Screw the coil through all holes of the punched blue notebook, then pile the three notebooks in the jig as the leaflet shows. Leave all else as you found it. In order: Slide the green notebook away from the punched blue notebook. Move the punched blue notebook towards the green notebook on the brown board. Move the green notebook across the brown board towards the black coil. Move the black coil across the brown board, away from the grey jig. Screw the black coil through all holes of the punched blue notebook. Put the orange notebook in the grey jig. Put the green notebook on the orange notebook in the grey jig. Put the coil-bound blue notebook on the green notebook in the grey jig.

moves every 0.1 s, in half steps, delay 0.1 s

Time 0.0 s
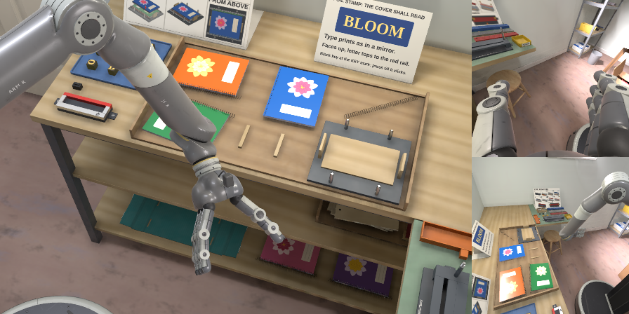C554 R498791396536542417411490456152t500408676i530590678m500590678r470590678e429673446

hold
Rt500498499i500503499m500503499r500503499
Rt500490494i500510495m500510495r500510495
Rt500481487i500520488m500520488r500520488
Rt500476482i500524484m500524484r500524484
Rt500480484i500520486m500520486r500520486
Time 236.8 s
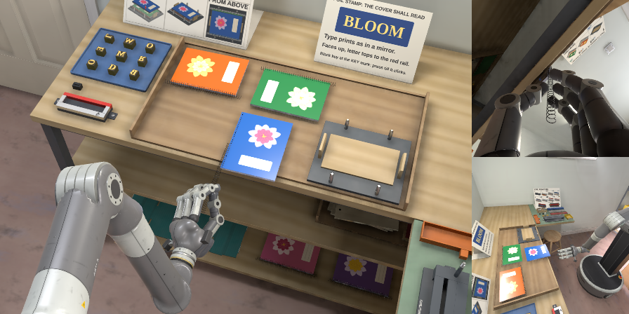C554 R478825452530500595446418517007t500484675i530506676m500515679r470506676e433729393

R501500498530498600500
R501500498530498600500
R500502500532498602500e585496473
R500504500532498602500
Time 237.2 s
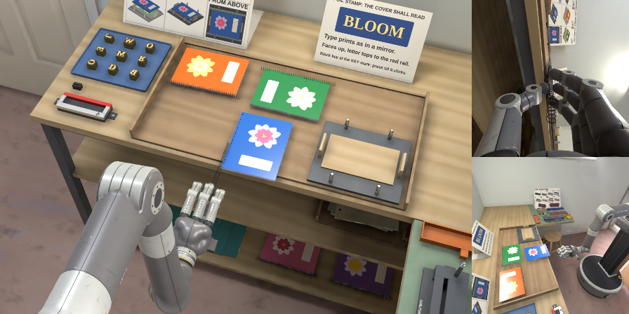C554 R478824453530500595520402493007t500484675i530506676m500515679r470506676e452726390

R500504500532498602500e577506467
R501502498532498602500
R500500500530498600500
R500502500530498600500e570512456
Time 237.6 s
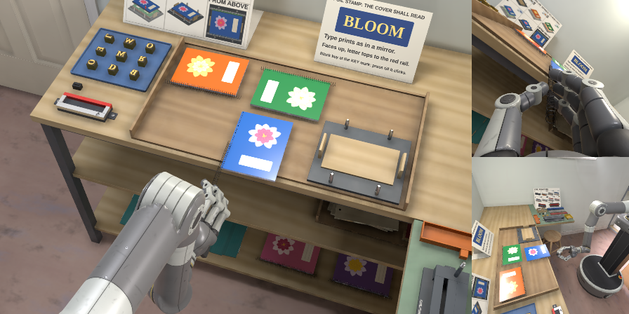C554 R479824453531500595582449474007t500484675i530506676m500515679r470506676e470727382

R498502499533496600500e563520456
R498502499533496600500
R501500498532498602500e558526449
R501502498532498602500
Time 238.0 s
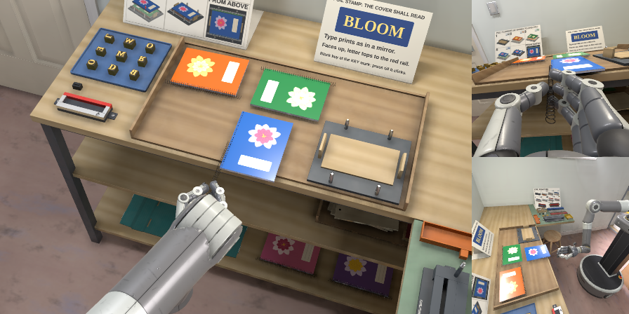C554 R479824453530500595592527471006t500485675i530506676m500515679r470506676e485731372

R498502499532498602500e549534447
R498502499523498577500t500507498m500490496
R500500500511498534500
R498500499504498508500
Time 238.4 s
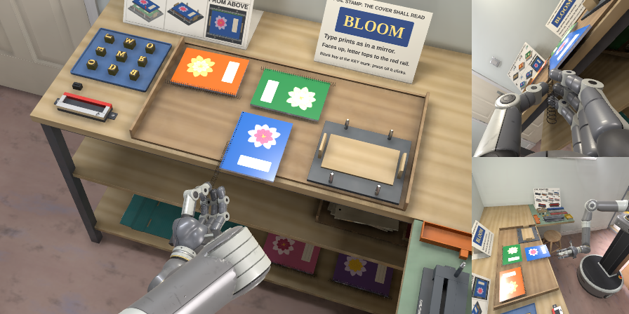C554 R479824453530500595549585484006t500485675i530506676m500515679r470506676e496737361

hold
hold
hold
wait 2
R498502499
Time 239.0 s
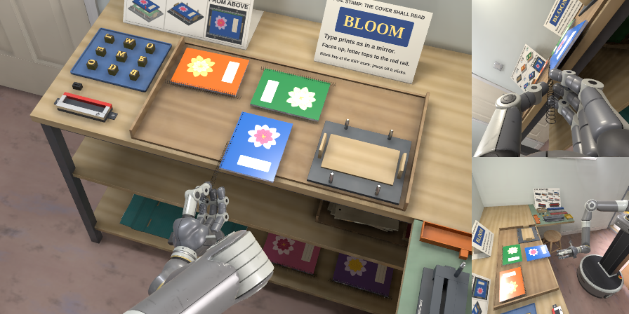C554 R479824453529500596546587486006t500485676i530506676m500515678r470506676e497737360

hold
hold
hold
R500500500498500499500t500504499m500494498
Rt500500499m500499500
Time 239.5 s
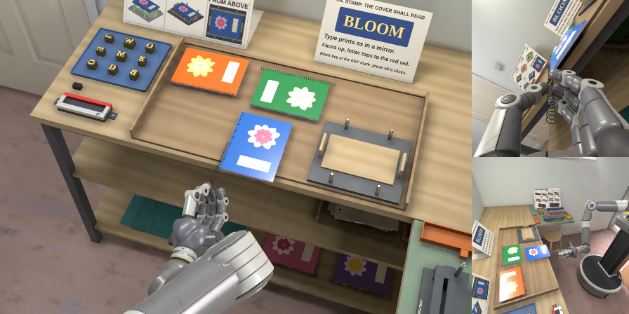C554 R478825453529500596547587486006t500485676i530506676m500515679r470506676e497738360

R500498500498500496500t500498500i500502500m500502500r500502500
R500500500498500493500t500497500i500503500m500503500r500503500
R500500500497500485500t500496500i500505500m500504499r500505500
R500500500491500473500t500492500i500511501m500507500r500511501
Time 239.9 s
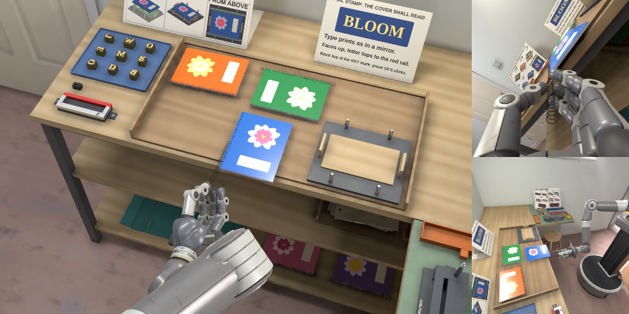C554 R478825453529500596550585484011t500482676i530508676m500517679r470508676e496737361

R500500500482500445500t500491500i500514502m500508500r500514502e470480535
R500500500473500418500t500492500i500512502m500506500r500513502
R499498502471500405500t500496500i500508501e445474553
R500498500470500402500
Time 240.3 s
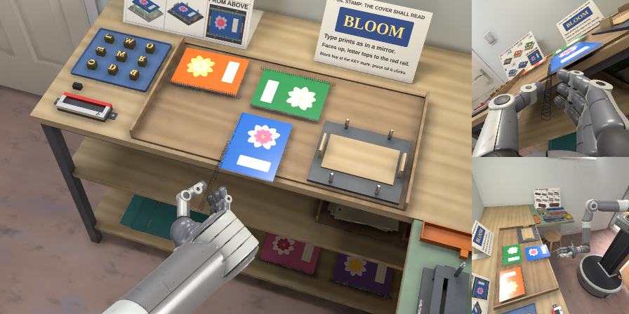C554 R478825453529500596584548474027t500474676i530521678m500524678r470521678e490733367

R500500500470502402500r500502500
R502500501470502402500i500501500e436480549
R500500503469502404500
R499498502471502405500e428486542
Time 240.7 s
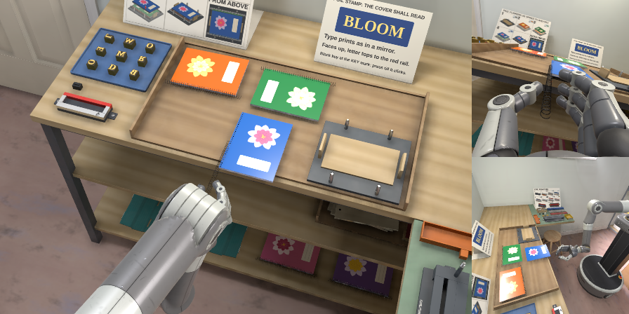C554 R479825453529500596592472473028t500473676i530524678m500525678r470524678e477728378

R500498500471502405500
R500500500469502404500
R500502500469502404500e420502533
R498500499472502404500
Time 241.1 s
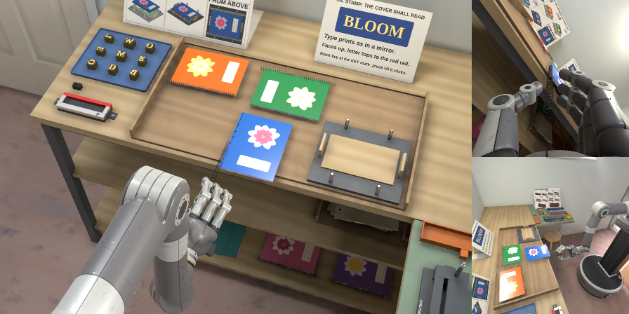C554 R479824453529500596547413486028t500473676i530524678m500525678r470524678e461725386

R498500499472502404500e415510527
R500502500469502404500
R499498502469502404500
R500498500471502405500
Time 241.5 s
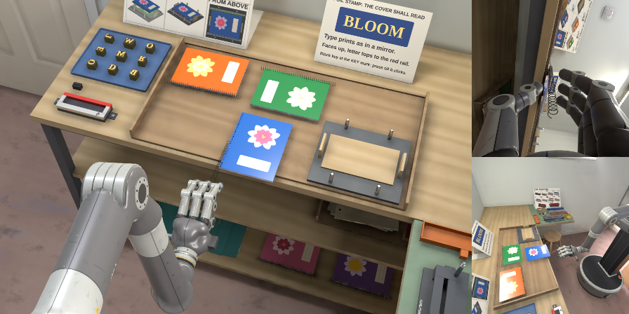C554 R479824453529500596474404508028t500473676i530524678m500525678r470524678e443727392

R501502498471502405500
R500502500471502405500
R498500499471502405500
R498500499470502402500
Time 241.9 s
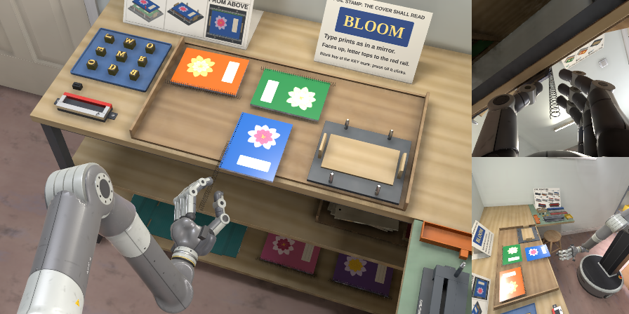C554 R479824453528500596417450525028t500473676i530524678m500525678r470524678e425732394

R500500500470502402500
R500502500471502405500
R500502497471502405500
R500500497471502405500
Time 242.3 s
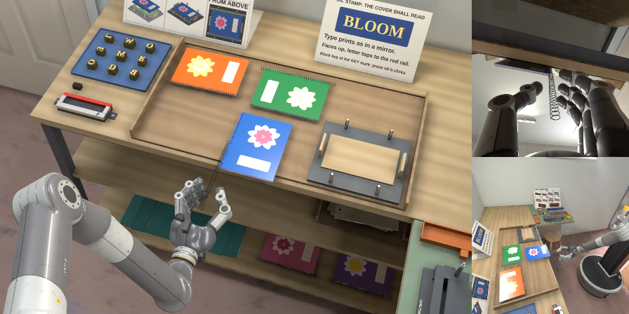C554 R479824453529500596407526528028t500473676i530524678m500525678r470524678e409739392

R501500498469502404500
R500502500469502404500
R500502500471502405500e455536480
R500500497472500404500
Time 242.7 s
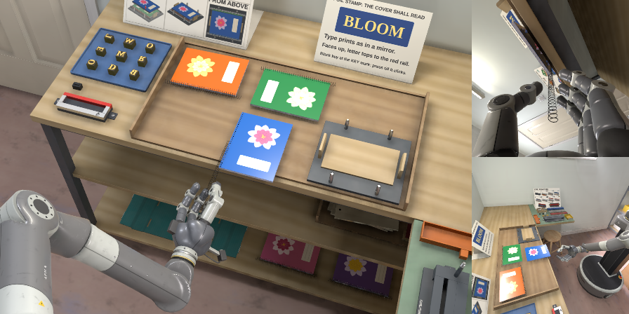C554 R479824453529501596451586514028t500473676i530524678m500525678r470524678e396747388

R500500497470500402500
R500500500473502412500e466530478
R500500500484502446500
R500500500494500482500
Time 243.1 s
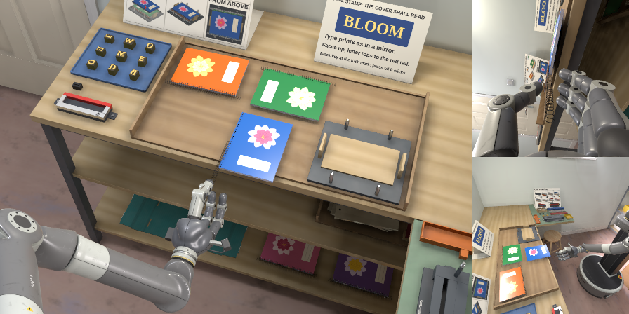C554 R479824453529500596517598495028t500473676i530524678m500525678r470524678e388755383

hold
R500500500
hold
R499502502500502500500
R496502502
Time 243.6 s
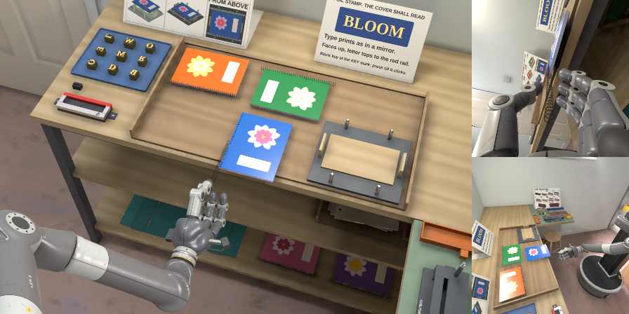C554 R479824453529501596520598493028t500473676i530524678m500525678r470524678e387756382

R495500503500504500500
R498500503
R498500503
hold
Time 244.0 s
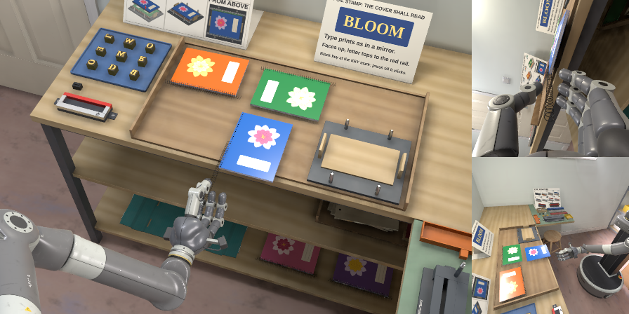C554 R478824454531500595520598493028t500473676i530524678m500525678r470524678e386755382

hold
hold
R501500498502500501500t500505500i500495500m500494500r500495500
hold
R500500500502500504500t500505500i500495500
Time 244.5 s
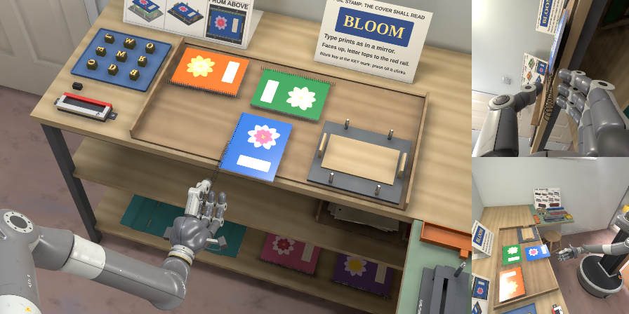C554 R478825454531500595519598493025t500475676i530522678m500523678r470522678e386755382

R500500500502500507500t500505500i500495500m500494500r500495500
R500500500504500514500t500505500i500495500m500494500r500495500
R500500500509500527500t500505500i500495500m500494500r500495500
R500500500519500556500t500505500i500495500m500494500r500495500
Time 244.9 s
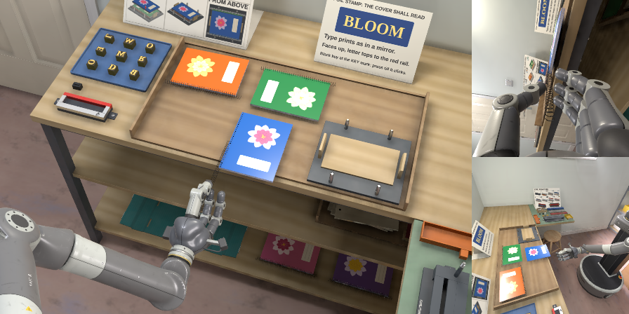C554 R478825454531500595511599496012t500480676i530516678m500516678r470517678e387754382

R501500498528500584500t500501500i500495500m500499500r500495500e535464523
R502498501532500595500i500495500m500499499r500495500
R502500501532500595500i500495500r500495500
R502500501533500597500i500495500r500495500
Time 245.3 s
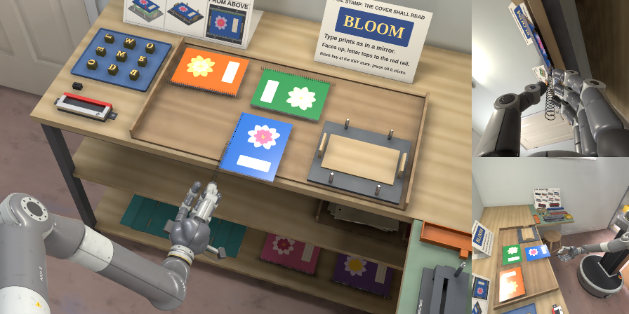C554 R478825454532500595451585517010t500481676i530511678m500515679r470511678e393748387

R500500503534500599500t500504498i500499499m500497499r500500499e557460522
R502500501534498599500t500508497i500499498m500495498r500499498
R502500501534498601500t500511496i500498498m500493498r500498498
R500500500534498601500
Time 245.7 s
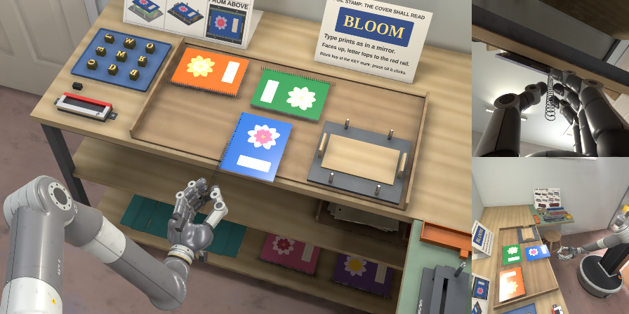C554 R478825454532500595408522531009t500483676i530508677m500515678r470509677e405740391

R500498500534498601500m500492498
R502500501533498600500t500507497m500491497
R502500501533500600500t500507497i500499500
R502500501533500600500m500490497
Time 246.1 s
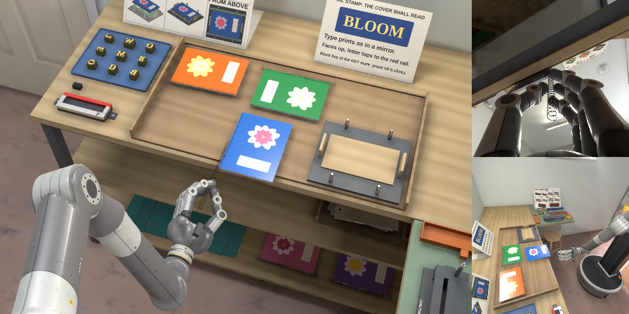C554 R478825454532500595422443526008t500485675i530506676m500516679r470507676e419733394

R502500501534498599500
R503500500536498600500
R503500500534498601500
R500500500534498601500
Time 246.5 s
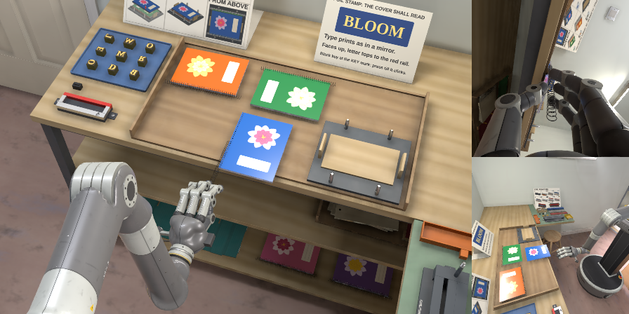C554 R478825454532500595486401504008t500485675i530506676m500516679r470507676e437728393

R500500500533498600500
R502502501533498600500
R500502500534498601500e583502469
R501502498534498601500
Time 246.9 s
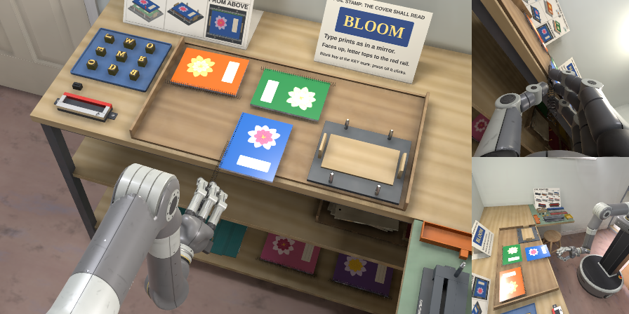C554 R478824455533500595559422480008t500485675i530506676m500516679r470506676e457726388

R501502498534498599500e574510464
R501502498534498599500
R500502500534498601500
R502502501534498601500e569520452
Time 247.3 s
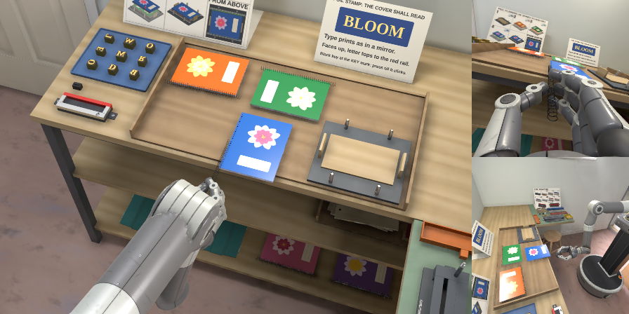C554 R478824455533500594594492467008t500485675i530506676m500516679r470506676e474728380

R500502500536496600500
R500502500534496599500e557526451
R501502498533498600500
R498500499534498601500e551530446
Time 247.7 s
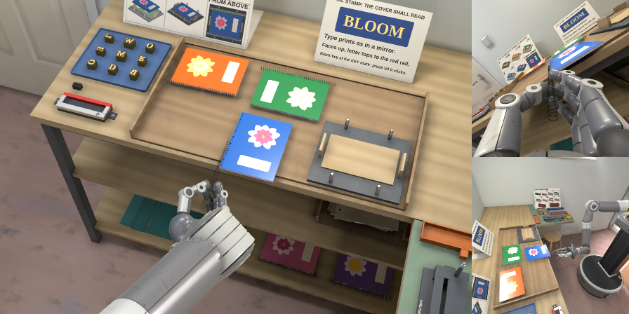C554 R478824455532500595570567476008t500485675i530506676m500516679r470506676e489734369

R498502499534498599500
R500502500523498564500t500507498m500489496
R500502500507498523500
R498502499500498503500
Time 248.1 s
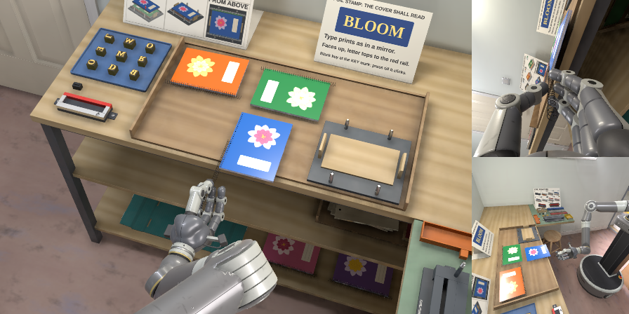C554 R479824455532500595520598493008t500484675i530506676m500516679r470506676e498741358

hold
hold
R500500500t500506498i500499500m500490497r500499500
Rt500503499m500496499e504502495
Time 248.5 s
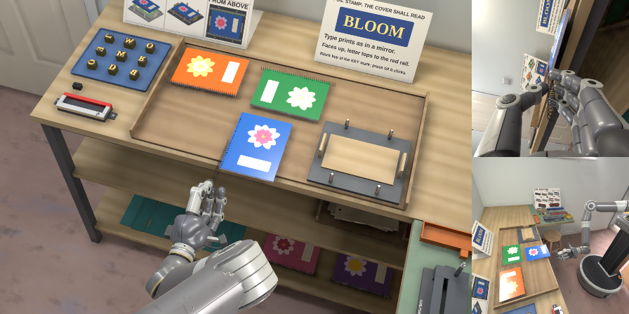C554 R478825455532500595520598493008t500484676i530506676m500516679r470506676e498741358

R500500500498500496500t500499500i500501500m500501500r500501500e506510489
R500500500498500493500t500498500i500503500m500502500r500503500e507510488
R500500500495500483500t500497500i500504500m500503500r500504500e506510489
R500500500490500471500t500496499i500505500m500504499r500505500e504502495
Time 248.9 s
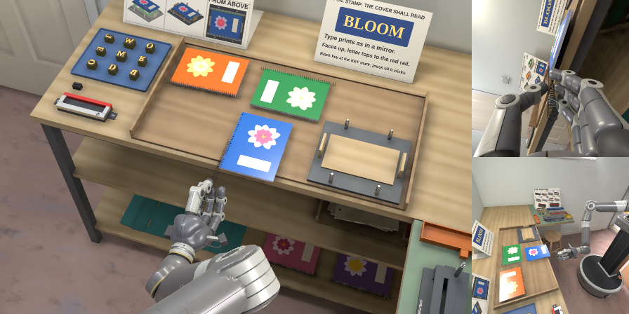C554 R478824455532500595524597492011t500483676i530506676m500518679r470507676e500742356

R500500500481500444500t500490500i500515501m500509499r500514501
R500500500470500415500i500515502m500506499r500514502
R499500502466500401500e458458556
R500500500467500400500t500497500i500506501r500506501
